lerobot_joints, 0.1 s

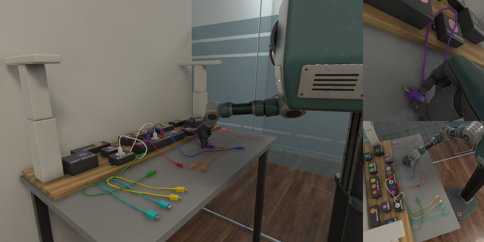R joints -19 50 9 99 14 -68 58, 383 -529 16, -11 -9 -99, 64 -77 0, 1, tips 17 35 124, 16 59 125, 7 44 65, -10 43 58, -22 42 53. Torso joints 752. Base. Camera 154 533 402, 31 -92 -23, -95 -31 -1
{"j1.pos": -18.8, "j2.pos": 49.8, "j3.pos": 8.9, "j4.pos": 98.9, "j5.pos": 14.4, "j6.pos": -68.4, "j7.pos": 57.7, "grip.pos": 1, "thumb_x.pos": 16.9, "thumb_y.pos": 35.2, "thumb_z.pos": 124.3, "index_x.pos": 16.1, "index_y.pos": 58.9, "index_z.pos": 124.9, "middle_x.pos": 6.6, "middle_y.pos": 44.1, "middle_z.pos": 64.7, "ring_x.pos": -10.1, "ring_y.pos": 42.7, "ring_z.pos": 57.8, "little_x.pos": -21.9, "little_y.pos": 41.6, "little_z.pos": 52.7, "t1.pos": 752.1, "forward.pos": 0.0, "left.pos": 0.0, "turn_left.pos": 0.0}

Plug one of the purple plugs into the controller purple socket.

{"j1.pos": -18.6, "j2.pos": 49.9, "j3.pos": 8.9, "j4.pos": 98.9, "j5.pos": 14.4, "j6.pos": -68.6, "j7.pos": 57.6, "grip.pos": 1, "thumb_x.pos": 16.9, "thumb_y.pos": 34.2, "thumb_z.pos": 124.3, "index_x.pos": 16.1, "index_y.pos": 59.9, "index_z.pos": 124.9, "middle_x.pos": 6.6, "middle_y.pos": 44.1, "middle_z.pos": 64.8, "ring_x.pos": -10.2, "ring_y.pos": 41.7, "ring_z.pos": 57.8, "little_x.pos": -21.6, "little_y.pos": 41.6, "little_z.pos": 52.8, "t1.pos": 752.0, "forward.pos": -0.1, "left.pos": 0.0, "turn_left.pos": 0.0}
